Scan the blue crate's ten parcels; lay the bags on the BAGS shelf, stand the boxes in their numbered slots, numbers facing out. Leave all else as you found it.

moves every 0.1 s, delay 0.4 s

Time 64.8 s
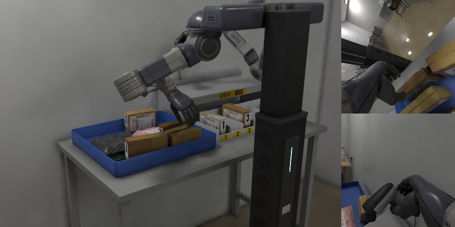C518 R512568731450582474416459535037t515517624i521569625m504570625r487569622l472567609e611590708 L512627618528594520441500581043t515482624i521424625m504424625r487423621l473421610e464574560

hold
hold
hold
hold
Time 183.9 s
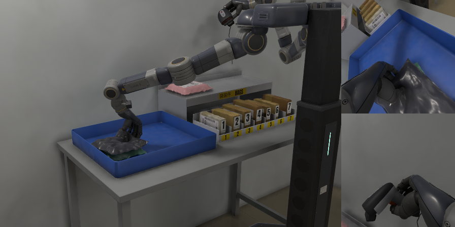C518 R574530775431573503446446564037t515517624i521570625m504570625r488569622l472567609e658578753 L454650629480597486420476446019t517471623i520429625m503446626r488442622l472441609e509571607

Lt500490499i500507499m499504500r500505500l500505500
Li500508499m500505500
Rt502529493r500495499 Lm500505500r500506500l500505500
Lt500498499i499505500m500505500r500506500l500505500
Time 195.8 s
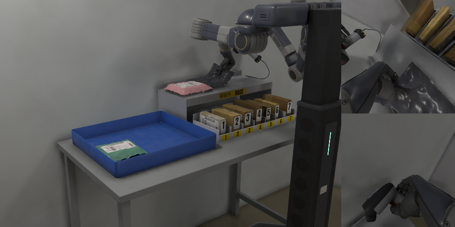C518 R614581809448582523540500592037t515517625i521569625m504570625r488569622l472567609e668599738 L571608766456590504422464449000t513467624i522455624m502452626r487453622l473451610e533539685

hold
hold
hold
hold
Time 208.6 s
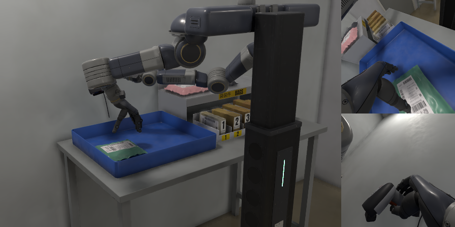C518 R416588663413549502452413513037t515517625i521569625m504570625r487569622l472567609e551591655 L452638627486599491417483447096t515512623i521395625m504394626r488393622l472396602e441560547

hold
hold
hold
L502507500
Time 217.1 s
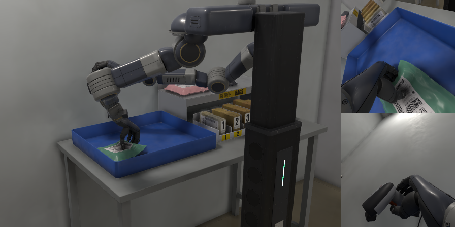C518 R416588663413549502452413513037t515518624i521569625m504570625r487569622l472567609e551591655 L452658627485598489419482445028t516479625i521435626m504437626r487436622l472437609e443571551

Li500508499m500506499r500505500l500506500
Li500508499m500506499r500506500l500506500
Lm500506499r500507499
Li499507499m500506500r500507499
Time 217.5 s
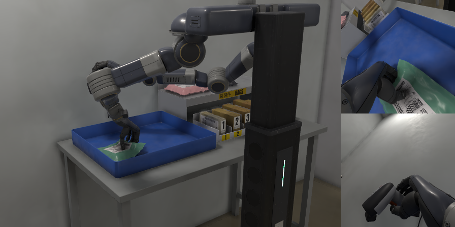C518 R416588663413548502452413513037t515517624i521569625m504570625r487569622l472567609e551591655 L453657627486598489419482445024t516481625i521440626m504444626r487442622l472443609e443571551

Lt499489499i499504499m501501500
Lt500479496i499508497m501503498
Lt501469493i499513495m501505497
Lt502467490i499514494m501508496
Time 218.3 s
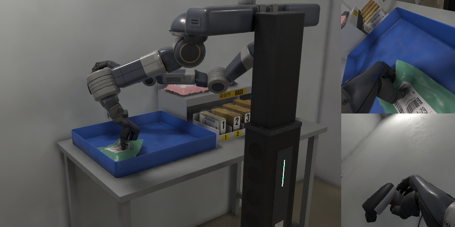C518 R416588663413549502452413513037t514517624i521569625m504570625r487569622l472567609e551591655 L452658627485598489418482445009t516476625i521452625m504452625r487451622l472450610e443571551

Lt501471490
hold
hold
hold
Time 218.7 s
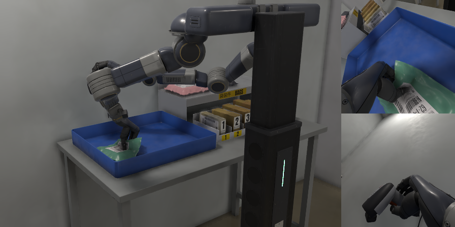C518 R416588663413548502452413513037t514517624i521569625m504570625r487569622l472567609e551591655 L452657627485598489418482445004t516473625i525455624m504453625r487451622l472450610e443571551

hold
hold
hold
hold
hold
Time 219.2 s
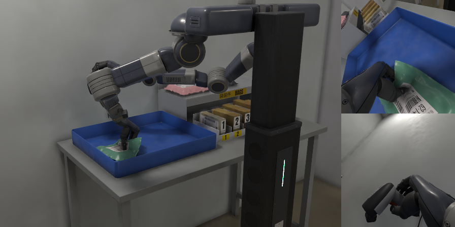C518 R416588663413549502452413513037t514517624i521569625m504570625r487569622l472567609e551591655 L452657627485598490418482445004t516472625i525455624m505452626r487451622l472450610e443571551

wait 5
Rt502529493r501494498
hold
hold
hold
Rr500496499
hold
hold
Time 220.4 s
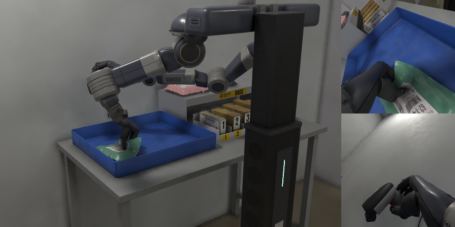C518 R416588663413549502452413513037t515517624i521569625m504570625r488569622l472567609e551591655 L452657627485598490418482445004t516472625i525455624m505452626r487451622l472450610e443571551

hold
hold
hold
hold
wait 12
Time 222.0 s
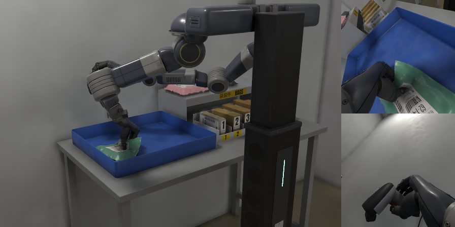C518 R416588663413549502452413513037t515517624i521569625m504570625r488569622l472567609e551591655 L452657627485598490418482445003t516472625i525455624m505452626r487451622l472450610e443571551

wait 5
R504492501498500500500 L501496499
R508484502496499500500 L500491498
R513472504493499501500 L498484497
R517463506491498501500 L497477497
R519458507490498500500 L495469496e495482494
R520457508490498500500 L494464495e495479492
R521458507490498501500 L493460494e496478492
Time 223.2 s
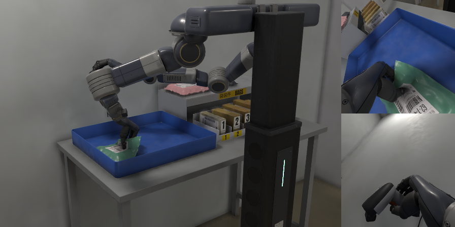C518 R417585664413549500452414515037t515517624i521569625m504570625r488569622l472567609e552591657 L452656627485598490418482445003t516472625i525455624m505452626r487451622l472450610e443570551

R522459507489498501500 L493458494l501501500e497478492
R524461508489497500500 L494456494e498478492
R526463509489497500500 L496455495e498476494
R527465511489498501500 L497450497
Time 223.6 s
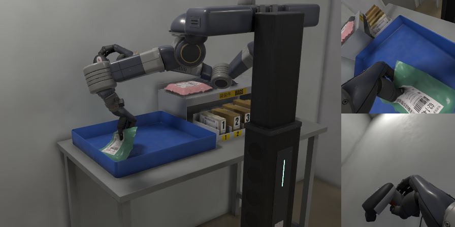C518 R424568667412547491452416526037t515517624i521569625m504570625r488569622l472567609e557588666 L449644625486598490418482445002t514470624i525455624m505452626r487451622l472450609e442563547

R528467511490498501500e518485519 L499445498
R530468511490498501500e520483520 L500443499
R532470511489498500500e521486517 L502443499t503474491
R534472512489498500500 L505445496501500501500
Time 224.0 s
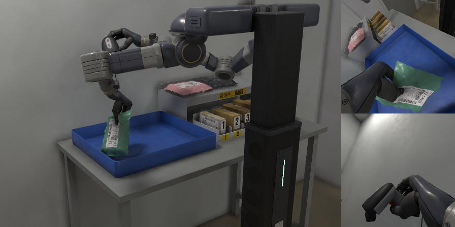C518 R434551670413545480451421538037t515517624i521569625m504570625r488569622l472567609e563581676 L446625623486598490418483445002t514470624i525455624m505452626r487452622l472451609e441552542

R535473512490498501500 L509448490504499502500e507477485
R537476513490497501500 L517455480509498503500e515483466
R538476513489497501500 L525461471514497504500e524493450
R539478513490498500500 L530465464516496505500e534502439
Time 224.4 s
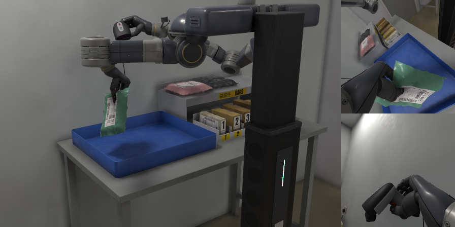C518 R446538675413540470450428549037t515517624i521569625m504570625r488569622l472567609e572576684 L445600622486598490418483445001t514469624i525455624m505452626r487452622l472451609e441540540

R537481512491498500500 L531469463517496506500e541508442
R529487510493498500500 L526477471513497505500e535513457
R519492507495499500500 L517484482509498503500e523518474
R508496505 L508492492e509512491
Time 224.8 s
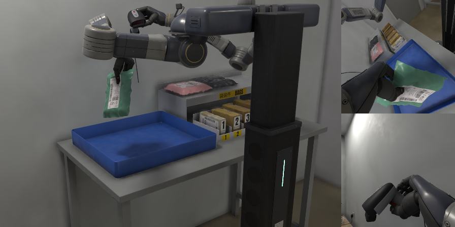C518 R462527681414534461449436558037t515517624i521569625m504570625r488569622l472567609e583573689 L451580615481598503421486441001t514469624i525455624m505452626r487452622l472451609e448533525

L502498498501500500500e501504500
Le499501501
hold
hold
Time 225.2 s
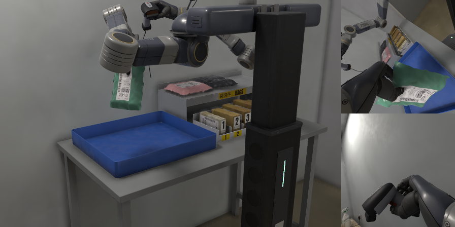C518 R474521685415529456448443563037t515517624i521569625m504570625r488569622l472567609e591572691 L462569603473594522424493435000t515469624i525455624m505452626r487452622l472451609e464539505

hold
hold
R502500500
hold
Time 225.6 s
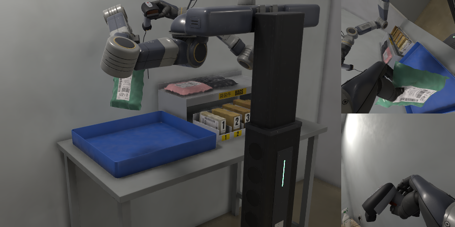C518 R474521686415529456447444564037t515517624i521569625m504570625r488569622l472567609e592572691 L462569603473594523424494435001t515469624i525455624m505452626r487452622l472451609e464541504

hold
hold
hold
hold
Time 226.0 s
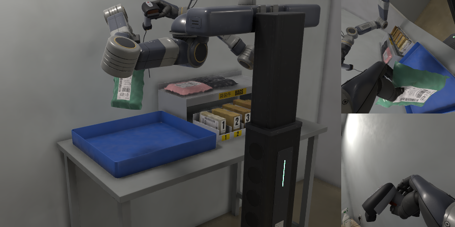C518 R474521685415529456447443564037t515517624i521569625m504570625r488569622l472567609e592572691 L462569602473594523424494435001t515469624i525455624m505452626r487452622l472451609e464540504

hold
hold
hold
hold
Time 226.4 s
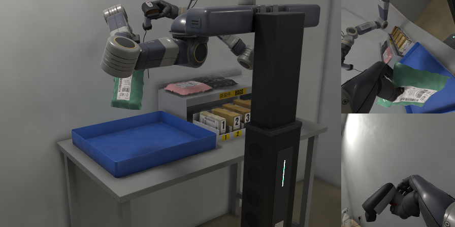C518 R474521685415529456447443564037t515517624i521569625m504570625r488569622l472567609e592572691 L462569603473594523424494435001t515469624i525455624m505452626r487452622l472451609e464540504

hold
hold
hold
hold
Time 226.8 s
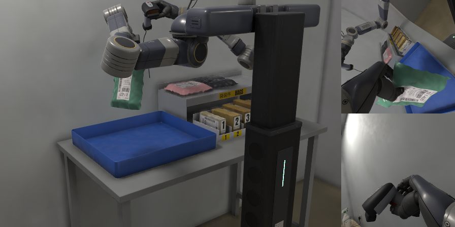C518 R474521685415529456447443564037t515517624i521569625m504570625r488569622l472567609e592572691 L462569603473594523424494435001t515469624i525455624m505452626r487452622l472451609e464540504

hold
hold
Rt500529492r500496499
hold
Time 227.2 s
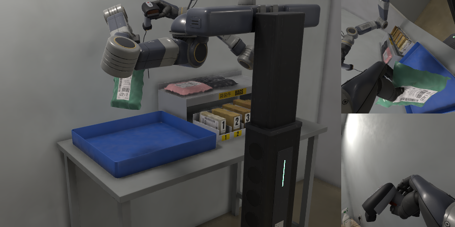C518 R474521685415529456447443564037t515517624i521569625m504570625r488569622l472567609e592572691 L462569603473594523424494435001t515469624i525455624m505452626r487452622l472451609e464540504

hold
hold
hold
hold
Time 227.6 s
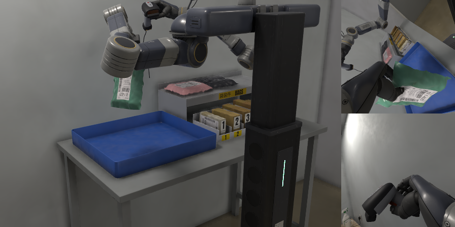C518 R474521685415529456447443564037t515517624i521569625m504570625r488569622l472567609e592572691 L462569603473594523424494435001t515469624i525455624m505452626r487452622l472451609e464540504

hold
hold
Rt502529493
hold
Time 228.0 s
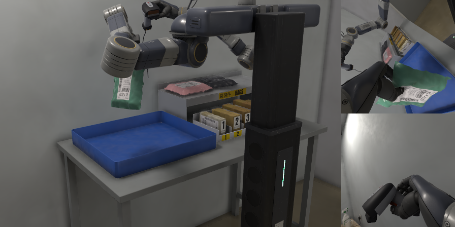C518 R474521685415529456447443564037t514518624i521569625m504570625r487570622l472567609e592572691 L462569603473594523424494435001t515469624i525455624m505452626r487452622l472451609e464540504

hold
hold
hold
hold
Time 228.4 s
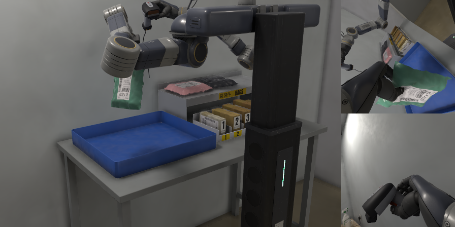C518 R474521685415529456447443564037t514518624i521569625m504570625r487570622l472567609e592572691 L462569603473594523424494435001t515469624i525455624m505452626r487452622l472451609e464540504

hold
hold
Rt503529492m500492497
hold
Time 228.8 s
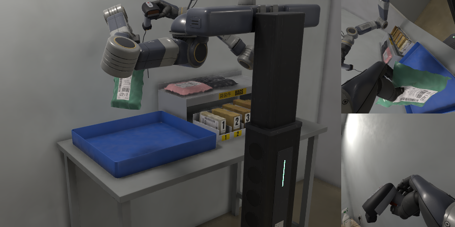C518 R474521685415529456447443564037t514517624i521569625m504570625r487570622l472567609e592572691 L462569603473594523424494435001t515469624i525455624m505452626r487452622l472451609e464540504

hold
hold
hold
hold
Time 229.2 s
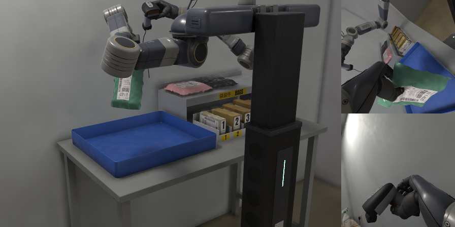C518 R474521685415529456447443564037t514517624i521569625m504570625r487570622l472567609e592572691 L462569603473594523424494435001t515469624i525455624m505452626r487452622l472451609e464540504

hold
hold
hold
hold
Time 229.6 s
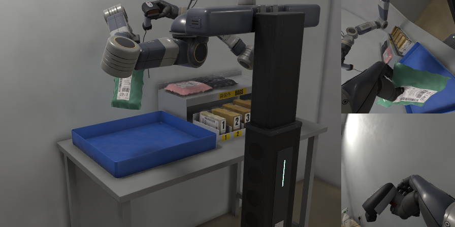C518 R474521685415529456447443564037t515518624i521570625m503570625r487570622l472567609e592572691 L462569603473594523424494435001t515469624i525455624m505452626r487452622l472451609e464540504

hold
hold
hold
hold
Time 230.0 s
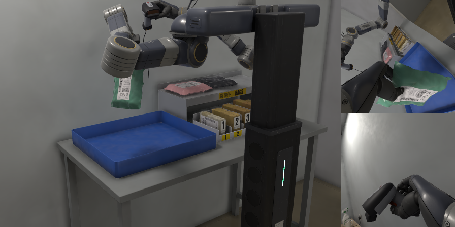C518 R474521685415529456447443564037t515518624i521570625m503570625r487570622l472567609e592572691 L462569603473594523424494435001t515469624i525455624m505452626r487452622l472451609e464540504

hold
hold
hold
hold
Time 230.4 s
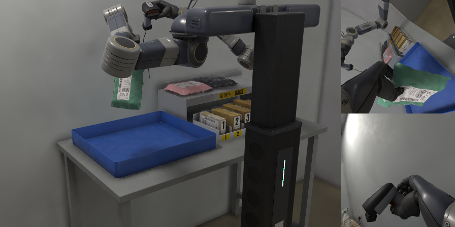C518 R474521685415529456447443564037t515518624i521570625m503570625r487570622l472567609e592572691 L462569603473594523424494435001t515469624i525455624m505452626r487452622l472451609e464540504

hold
hold
hold
hold
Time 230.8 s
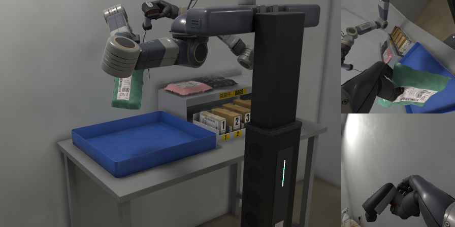C518 R474521685415529456447443564037t515518624i521570625m503570625r487570622l472567609e592572691 L462569603473594523424494435001t515469624i525455624m505452626r487452622l472451609e464540504

hold
hold
hold
hold
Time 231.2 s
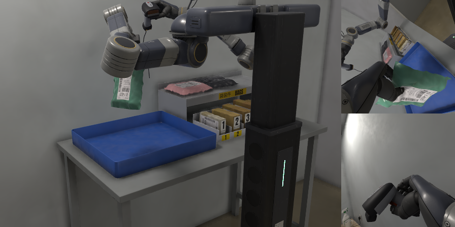C518 R474521685415529456447443564037t515518624i521570625m503570625r487570622l472567609e592572691 L462569603473594523424494435001t515469624i525455624m505451626r487452622l472451609e464540504

hold
hold
hold
hold
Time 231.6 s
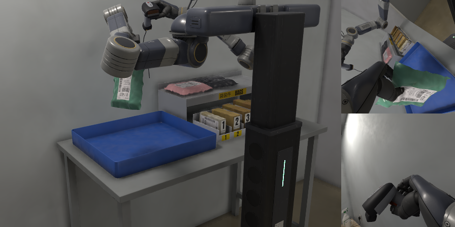C518 R474521685415529456447443564037t515518624i521570625m503570625r487570622l472567609e592572691 L462569603473594523424494435001t515469624i525455624m505452626r487452622l472451609e464540504

hold
hold
hold
hold
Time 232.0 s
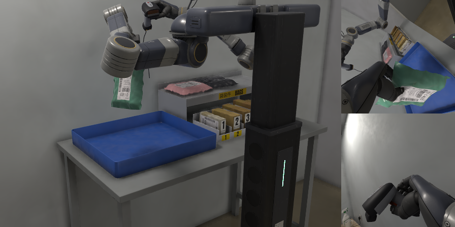C518 R474521685415529456447443564037t515518624i521570625m503570625r487570622l472567609e592572691 L462569603473594523424494435001t514469624i525455624m505451626r487452622l472451609e464540504

hold
hold
hold
hold
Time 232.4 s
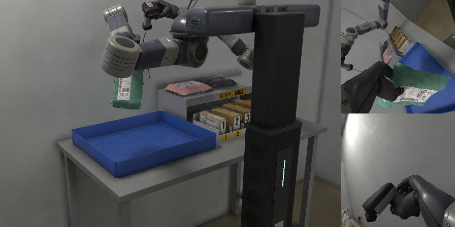C518 R474521685415529456447443564037t515518624i521570625m503570625r487570622l472567609e592572691 L462569603473594523424494435001t514469624i525455624m505451626r487452622l472451609e464540504

hold
hold
hold
hold
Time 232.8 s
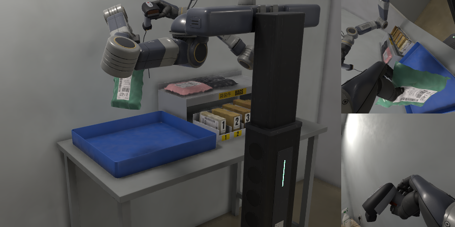C518 R474521685415529456447443564037t515518624i521570625m503570625r487570622l472567609e592572691 L462569603473594523424494435001t514469624i525455624m505451626r487452622l472451609e464540504

hold
hold
hold
hold
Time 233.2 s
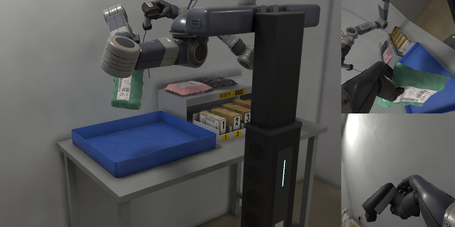C518 R474521685415529456447443564037t515518624i521570625m503570625r487570622l472567609e592572691 L462569603473594523424494435001t514469624i525455624m505451626r487452622l472451609e464540504

hold
B501499498
B504494492
B508486481
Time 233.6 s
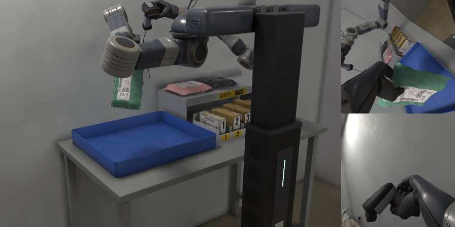C518 R474521685415529456447443564037t515518624i521570625m503570625r487570622l472567609e592572691 L462569603473594523424494435001t514469624i525455624m505451626r487452622l472451609e464540504

B513477469
R506500506499500501500 B518468458
Lt503474491 B522461448
B525455440
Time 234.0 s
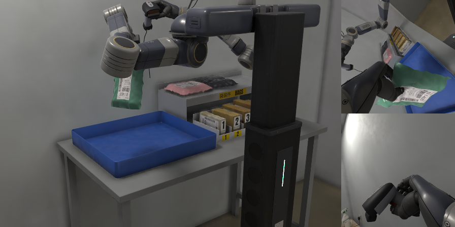C518 R475520686415529457448443564037t515518624i521570625m503570625r487570622l472567609e593572692 L463569604473594523424494436001t514469624i525455624m505451626r487452622l472451609e464540506

B527451434
B528447429
B529444425
B530442423
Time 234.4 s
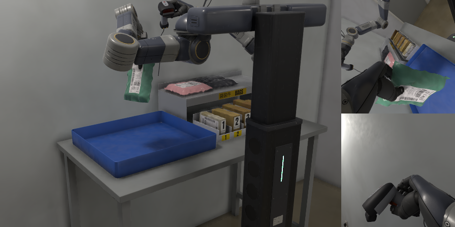C518 R497521711410529467457443570037t515518624i521570625m503570625r487570622l472567609e614573701 L474569631476594526416494445001t514469624i525455624m505451626r487452622l472451609e463540533

B531442423
B530443425
L501499498500500501500 B528446428
B526451434
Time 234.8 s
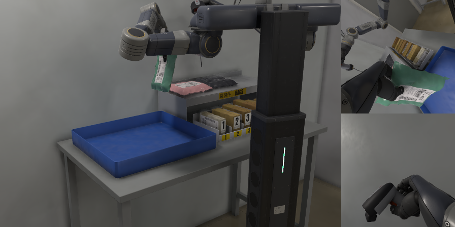C518 R540521746405529487472443578037t515518624i521570625m503570625r487570622l472567609e653573711 L501569672483594530407494465001t514469625i525455624m505451626r487452622l472451609e469540579

B524457441
B521463449
B517469458
B513477469
